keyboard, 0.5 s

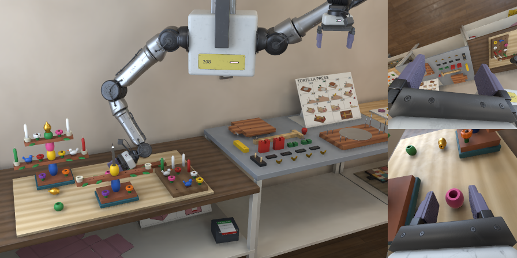R -385 968 1825, -85 37 -37, -40 0 92, 58. L 500 318 1548, 0 100 0, -99 0 11, 94. Base. Camera 1037, 0 39 92, 100 0 0

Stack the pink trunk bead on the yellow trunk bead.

R> a21 f23 s8 x25
